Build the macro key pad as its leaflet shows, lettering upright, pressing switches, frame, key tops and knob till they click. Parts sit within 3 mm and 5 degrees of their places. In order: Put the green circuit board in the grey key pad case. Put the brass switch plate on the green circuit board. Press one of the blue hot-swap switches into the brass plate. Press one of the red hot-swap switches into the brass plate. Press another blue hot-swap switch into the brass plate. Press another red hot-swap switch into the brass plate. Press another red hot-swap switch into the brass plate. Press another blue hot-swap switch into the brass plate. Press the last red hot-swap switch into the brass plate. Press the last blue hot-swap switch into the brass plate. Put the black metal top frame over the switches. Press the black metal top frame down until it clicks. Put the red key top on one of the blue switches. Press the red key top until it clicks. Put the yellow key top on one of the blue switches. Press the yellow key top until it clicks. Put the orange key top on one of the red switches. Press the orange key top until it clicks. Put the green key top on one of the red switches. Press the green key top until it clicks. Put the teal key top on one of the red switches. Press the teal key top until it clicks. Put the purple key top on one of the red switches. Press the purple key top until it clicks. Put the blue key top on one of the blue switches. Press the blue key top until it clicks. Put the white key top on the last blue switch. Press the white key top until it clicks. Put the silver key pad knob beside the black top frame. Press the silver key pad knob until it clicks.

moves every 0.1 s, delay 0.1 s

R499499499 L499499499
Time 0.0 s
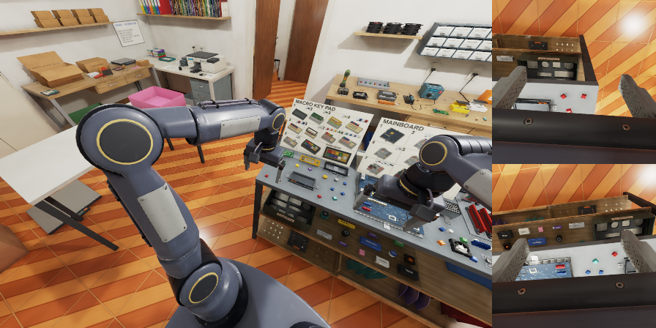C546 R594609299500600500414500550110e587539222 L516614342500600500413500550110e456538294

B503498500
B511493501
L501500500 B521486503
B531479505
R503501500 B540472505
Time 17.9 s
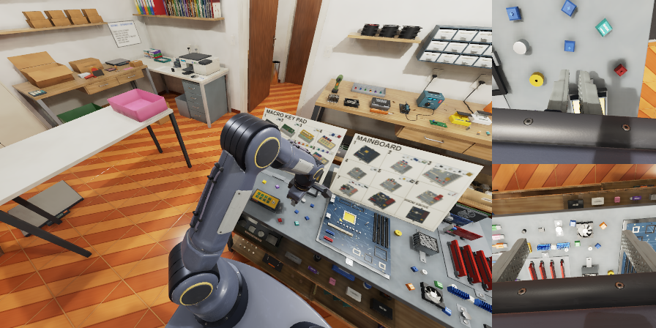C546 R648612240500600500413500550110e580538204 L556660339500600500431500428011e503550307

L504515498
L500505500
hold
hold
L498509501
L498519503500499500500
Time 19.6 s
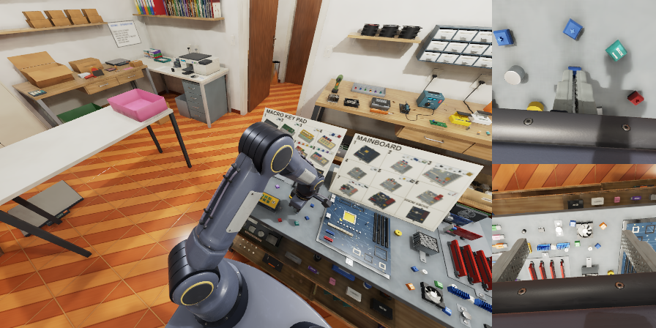C546 R648612240500600500413500550110e580538204 L558673338500600500430500428003e511557311

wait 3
L499487500
L498474500
L492462503
L483461508500498500500
L470471515500495500500
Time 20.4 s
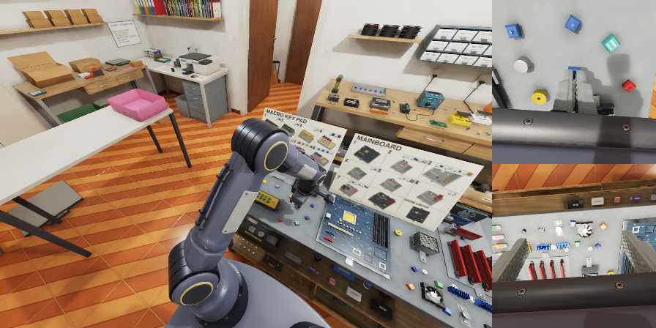C546 R648612240500600500413500550110e580538203 L557663339500600500430500428003e506553308

L460486520500493500500
L454495523500492500500
L453499523500493500500
L453500524500493500500
L454500523500493500500
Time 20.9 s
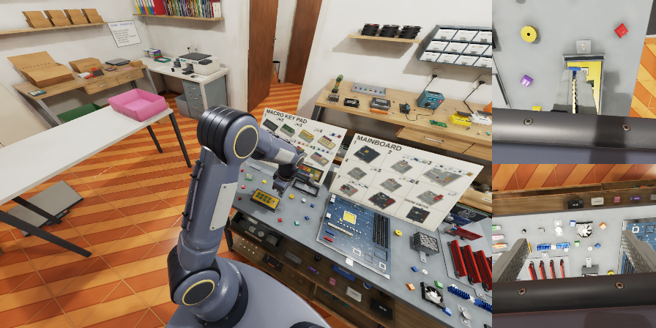C546 R648611240500600500413500550110e580538204 L537655349500600500439501421003e491547309

L457505521500493500500
L460512519500493500500
L473519513
L488522506
L497514501
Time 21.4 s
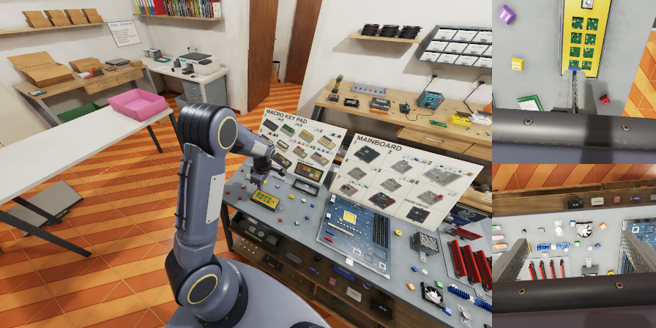C546 R648611240500600500413500550110e580538203 L517660360501600500449500414003e483547314

hold
hold
hold
L500505499500499500500
L501510499
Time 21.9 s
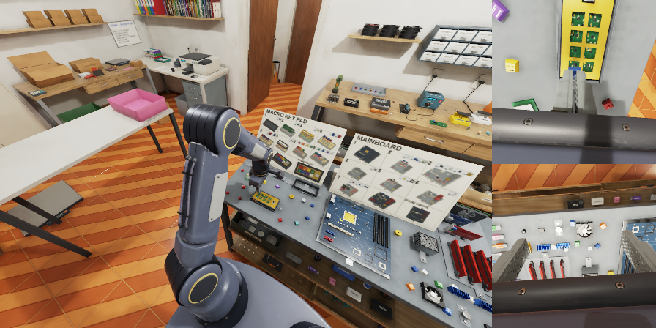C546 R648611240500600500413500550110e580538203 L516664360501600500449500414003e484549315

L500512499
L500510500
L499509499
L499509499
L499510499
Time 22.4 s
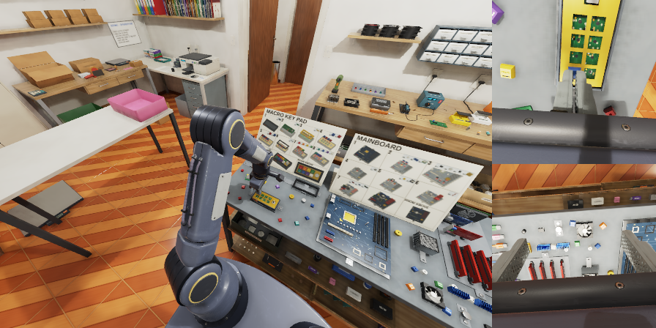C546 R648611240500600500413500550110e580538204 L516668360501600500449501414003e487551318

hold
hold
L499504499
L499500499500500500510
L499499499500500500508
hold
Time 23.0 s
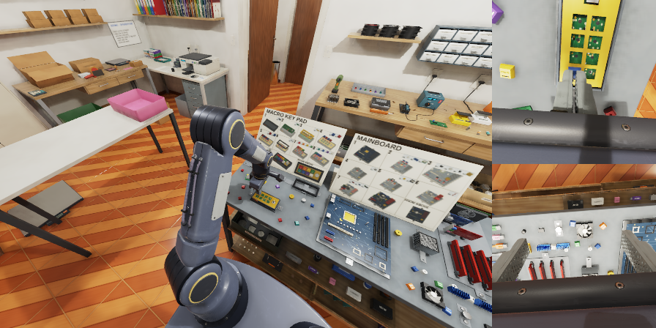C546 R648612240500600500414500550110e580538204 L516668360500600500449500414003e487551318

hold
hold
hold
L500497499
L501485497
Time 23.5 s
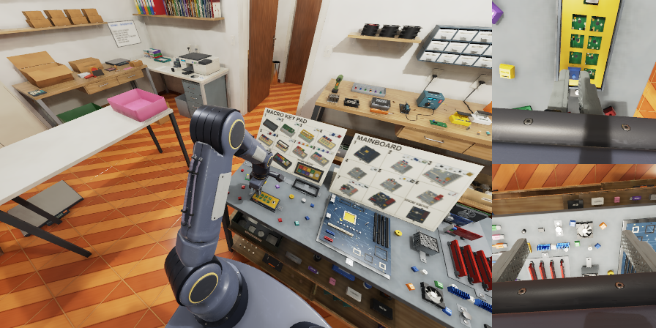C546 R648611240500600500413500550110e580538203 L516668360500600500449500414011e487551317

L504474493500503500500e489489488
L513475479500515500500
L523483464500529500500
L529491456500535501500
L531497454500536501500
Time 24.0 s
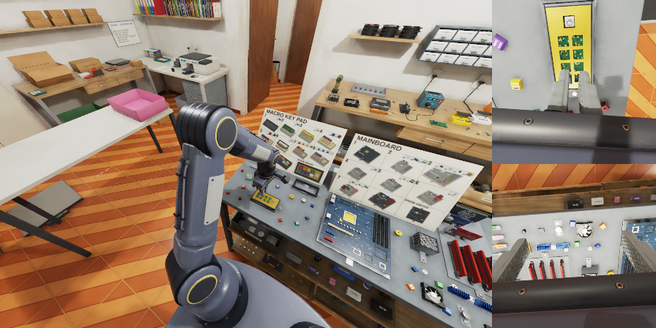C546 R648611240500600500413500550110e580538203 L522659352501600500432501427011e483546311

L530501454500535500500
L528503456499534499500
L519511469499523500500
L510519483500512500500
L503515494
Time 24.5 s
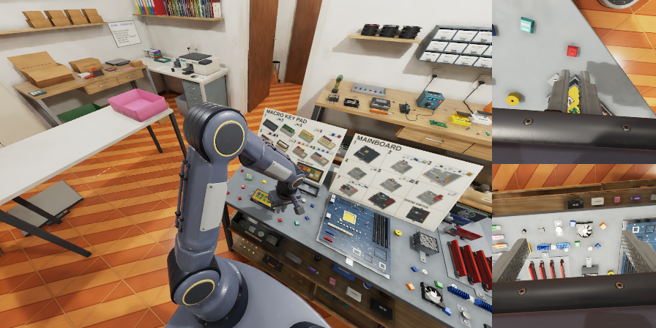C546 R648612240500600500413500550110e580538204 L537660330500600500402500478011e489545307

hold
hold
hold
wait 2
L499500501
hold
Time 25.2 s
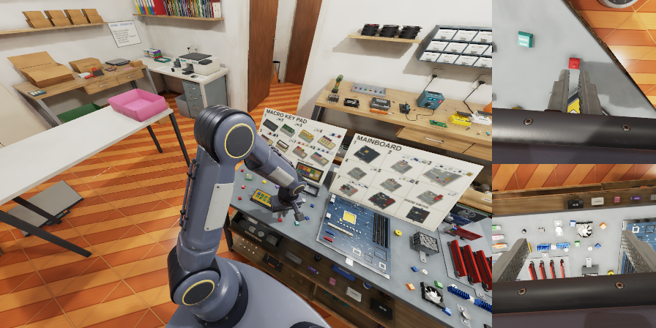C546 R648612240500600500413500550110e580538204 L538664328500600500402500481011e491546308

hold
hold
L499510500500501500500
L499519500500502500500
L499520500
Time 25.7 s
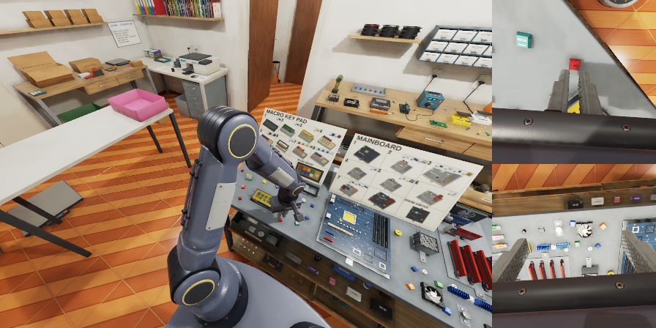C546 R648612240500600500413500550110e580538204 L538667329500600500402500482011e493547309

L499515499
L498508499
hold
hold
L499500500500500500489
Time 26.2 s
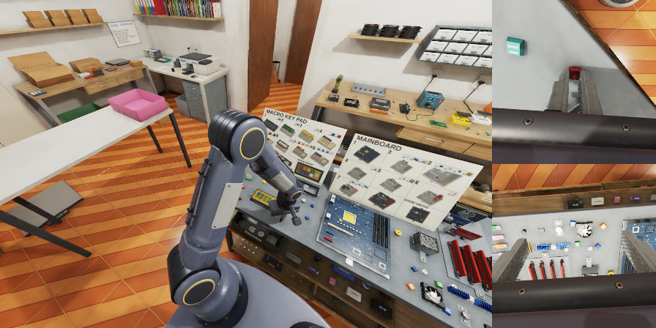C546 R648612240500600500413500550110e580538204 L538673328500600500402500483011e497550311

hold
hold
hold
hold
hold
L498486500
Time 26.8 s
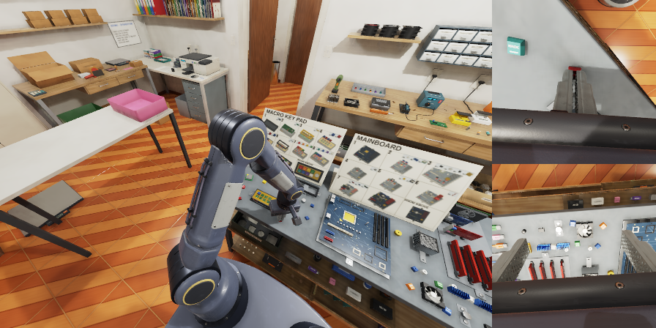C546 R648612240500600500413500550110e580538204 L538673329500600500402500483003e497550311

L497471503500502500500
L491463514500509499500
L484466527499518500500
L477478539499526500500
L473491546500532500500
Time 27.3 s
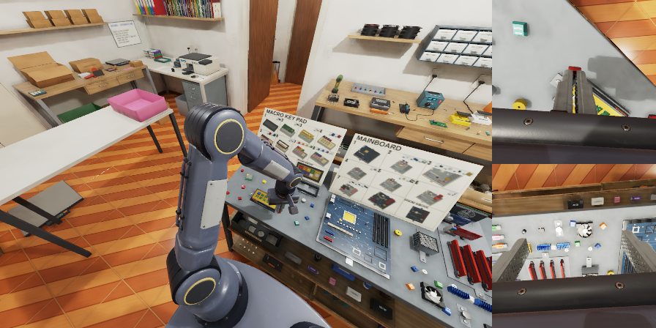C546 R648612240500600500413500550110e580538204 L535659335500600500400500496003e485545310

L472500547500534500500
L473505545501533500500
L481514530501522500500
L491521514501509500500
L497516504
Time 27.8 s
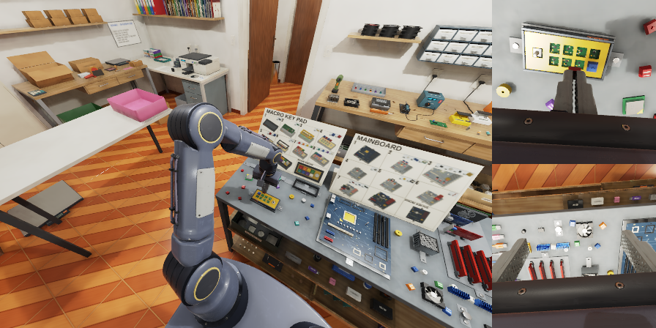C546 R648611240500600500413500550110e580538203 L522660357500600499412501548003e475550320

L499505500500501500500
hold
L499499499500500500500
L499501500
L499505500
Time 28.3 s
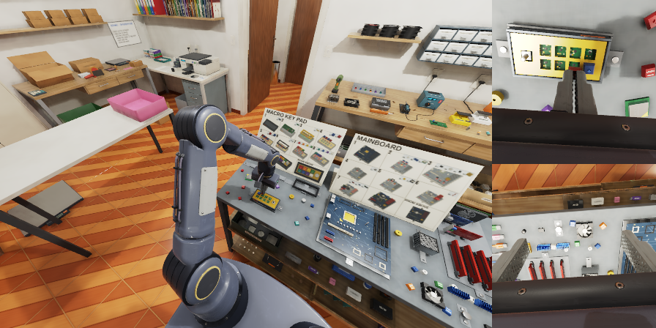C546 R648611240500600500413500550110e580538203 L521664358500600499414500551003e476552322

L499509499
L499511499
L499511499
L499510499
L499510499
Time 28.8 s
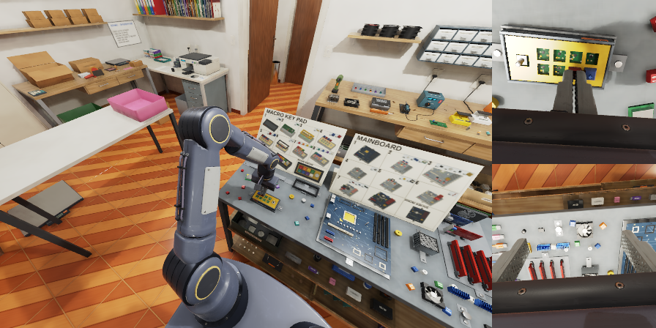C546 R648612240500600500413500550110e580538203 L521668358500600499414500551003e478554324

L499510500
hold
hold
L499505500
L499501499500500500510
L499500499500500500508
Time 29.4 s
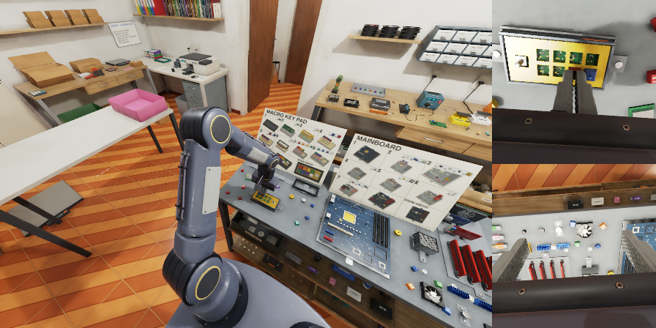C546 R648612240500600500413500550110e580538204 L522669358500600499414500551003e478554325

hold
hold
hold
L499499500
L499497500
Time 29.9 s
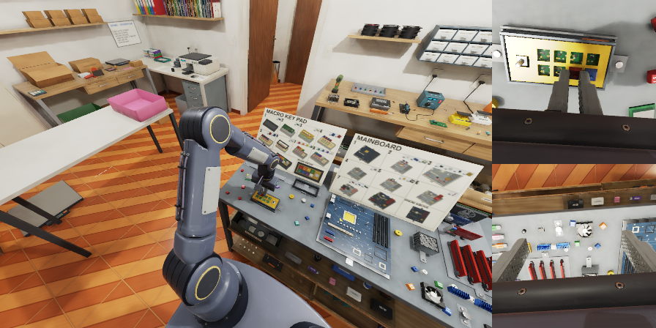C546 R648611240500600500413500550110e580538203 L521669358500600499414500551011e478554324

L501487499
L505475496
L517471489501507500500
L530474482501514500500
L539485477500517500500e513500498
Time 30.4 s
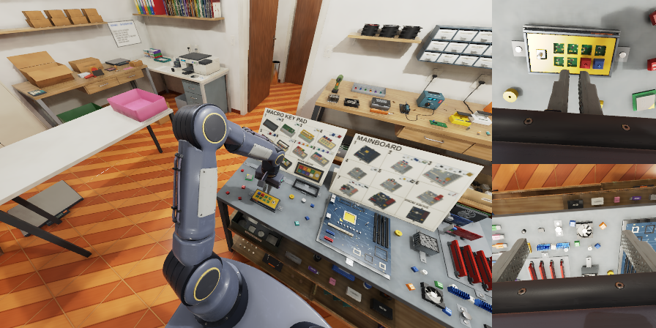C546 R648611240500600500413500550110e580538203 L527659355500600500417500556011e477551320

L544494474499518500500
L544500473499519500500
L546500472500520500500
L544499473501519499500
L544500473500519499500
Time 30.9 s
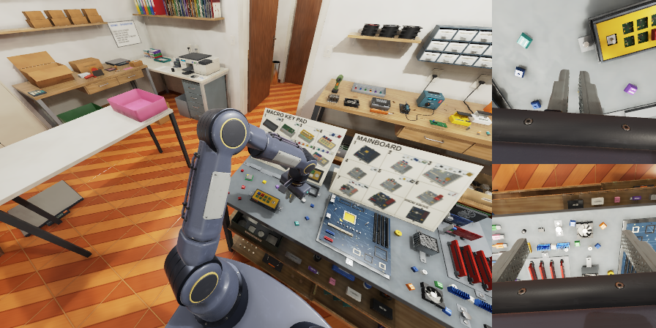C546 R648612240500600500413500550110e580538203 L550656341499600500442500581011e488553320

L543504474500519500500
L540510476500518500500
L525517485500511499500
L510521493
L501515498
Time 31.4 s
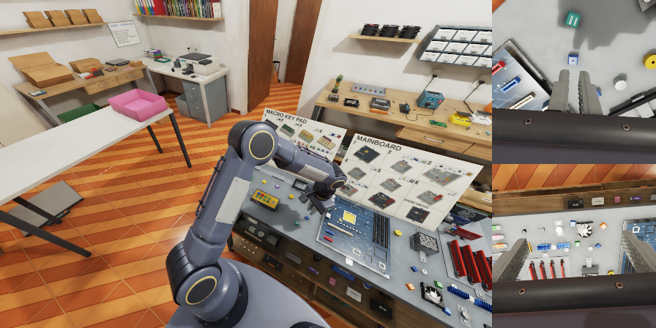C546 R648612240500600500413500550110e580538204 L569662331500600500466500594011e504560319

hold
L498500500500500500500
hold
L499501500
L499509500
L498518500
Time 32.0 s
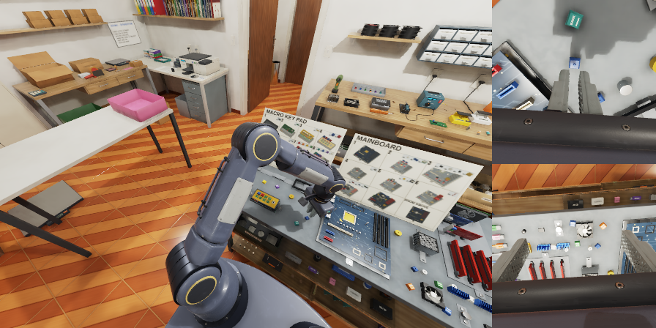C546 R648612240500600500413500550110e580538203 L570665330500600500466500594011e506561320

L498520500
L498515500
L499508500
hold
L499500500500500500489
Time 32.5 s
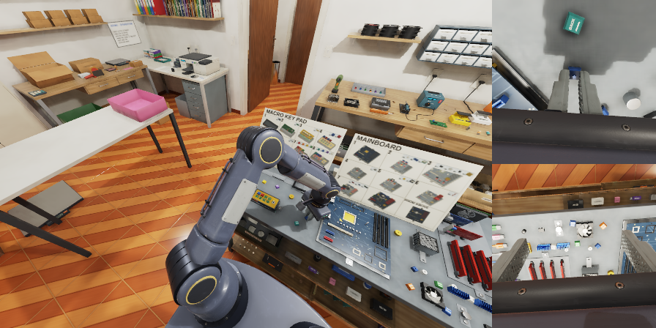C546 R648612240500600500413500550110e580538203 L570673330500600500466500594011e509565322

hold
hold
hold
hold
hold
L498487500
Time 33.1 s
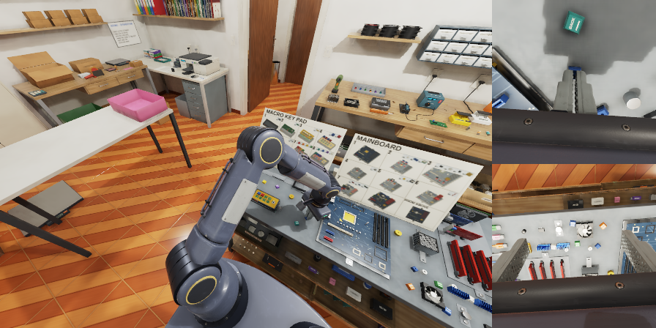C546 R648612240500600500413500550110e580538204 L570673331500600500466500594003e509565322

L496473501500499500500
L489462505500496500500
L479461511500493500500
L467472518500486500500
L458485523500480500500
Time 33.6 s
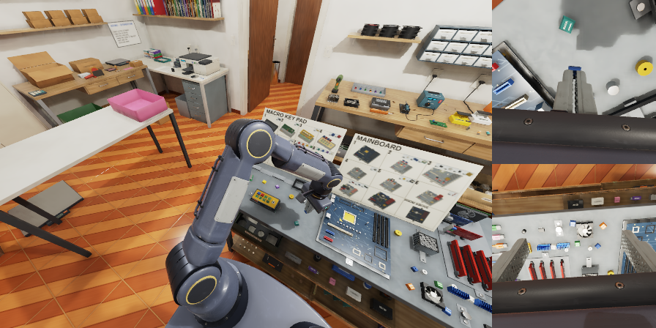C546 R648612240500600500413500550110e580538204 L565659333500600500461500592003e501558319

L454494525500479500500
L454498526500479500500
L453500526500479500500e471494502
L453501526500479500500e472495502
L456505524500480500500
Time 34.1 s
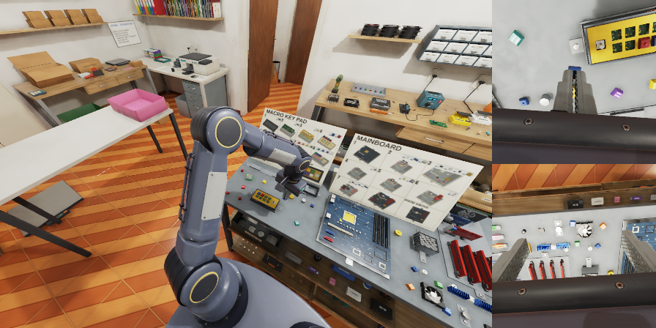C546 R648612240500600500413500550110e580538204 L542655346500600500429500571003e484551319

L460512522500482500500
L474519515500489500500
L489522506
L497515501501499501500
hold
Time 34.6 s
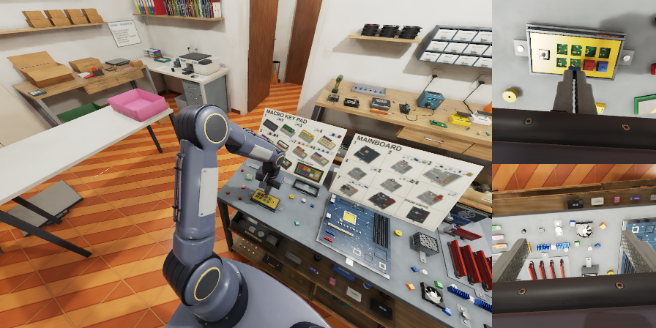C546 R648612240500600500413500550110e580538203 L526663356500600499414501551003e478552322

hold
L499499499
L499501499
L499505499
L499510500
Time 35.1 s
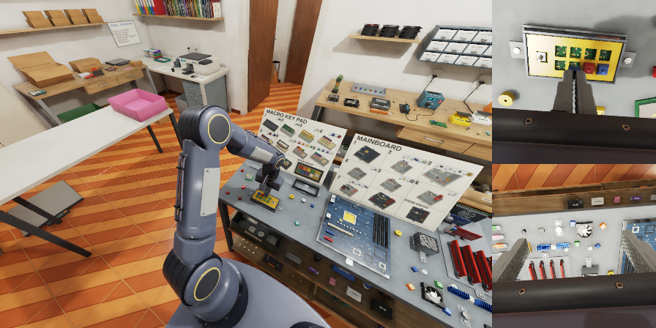C546 R648612240500600500413500550110e580538203 L526664356500600500414500551003e479552322

L498511500
L499510500500500499500
L499509499
L499510499
L499510500
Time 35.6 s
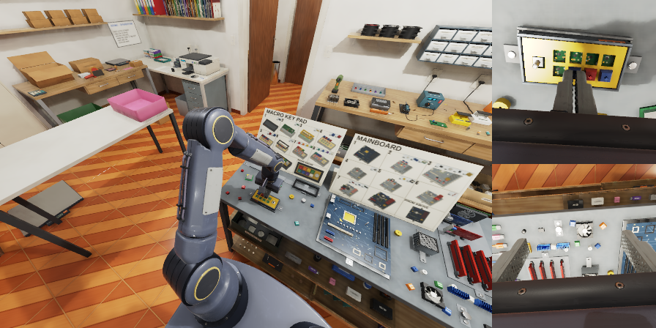C546 R648612240500600500413500550110e580538204 L526669356500600500414500551003e480554324

hold
hold
hold
L499505499
L499501499500500500510
L499500499500500500508
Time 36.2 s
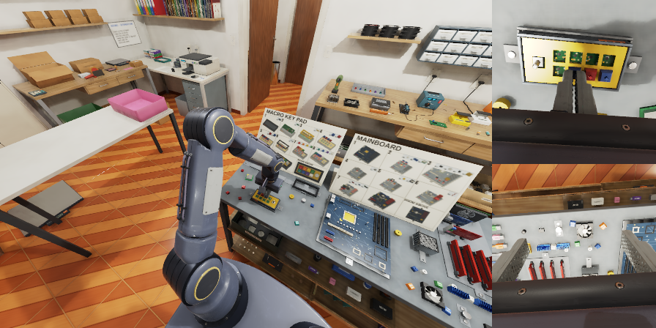C546 R648612240500600500413500550110e580538204 L526669356500600500414500551003e480554324

hold
hold
hold
hold
hold
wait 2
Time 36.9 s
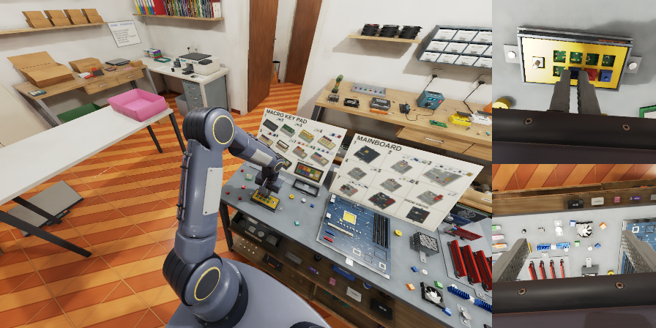C546 R648612240500600500413500550110e580538203 L526669356500600500414500551011e480554324

hold
L498498500
L497488500
L493478500500498500500
L479476500500489500500
L464482499500479500500
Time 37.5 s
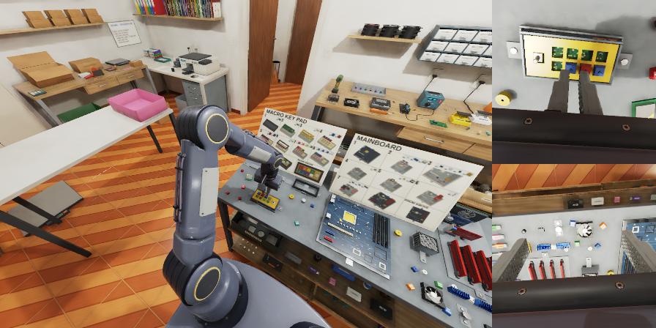C546 R648612240500600500413500550110e580538203 L523663356500600500412500548011e478552321

L454490500500473500500
L452497500500471500500
L452501500500471500500
L455503500500473500500
L468510500500482500500
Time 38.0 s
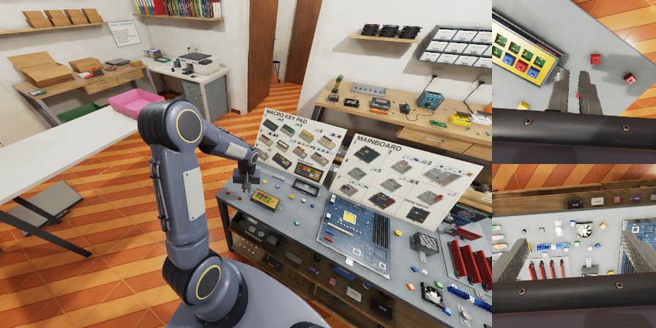C546 R648612240500600500413500550110e580538203 L499660356500600500400500499011e466546313

L484516500500492500500
L495513499
hold
L499499499
hold
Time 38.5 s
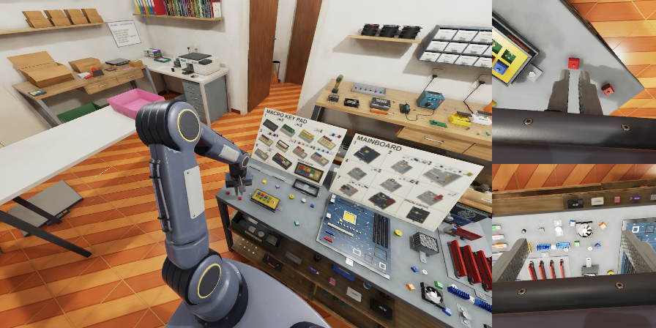C546 R648612240500600500413500550110e580538203 L493665356500600500401500488011e464546314

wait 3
L500500499
hold
hold
L500499500
hold
L500505500
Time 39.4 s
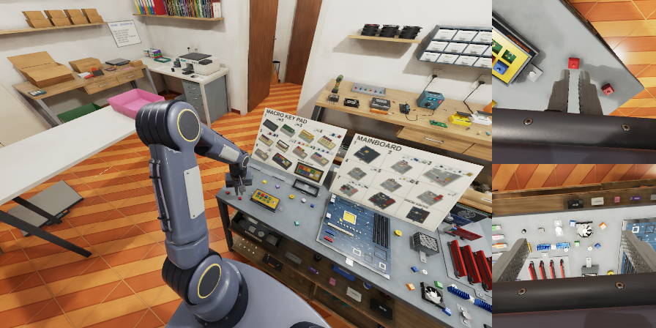C546 R648612240500600500413500550110e580538204 L493665356500600500401500488011e464546314

L500515500
L499520500
L499518499
L499511499
L499505499
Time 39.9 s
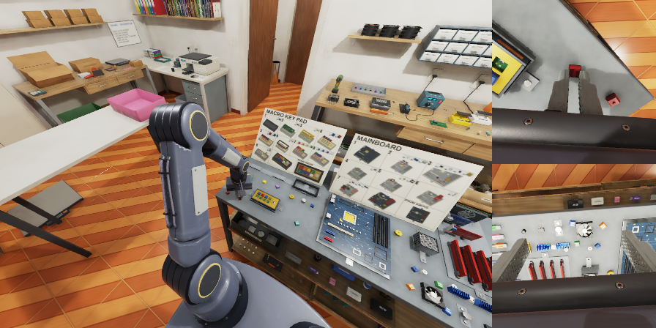C546 R648612240500600500413500550110e580538203 L493672356500600500401500488011e467549318

hold
L499500499500500500489
hold
hold
hold
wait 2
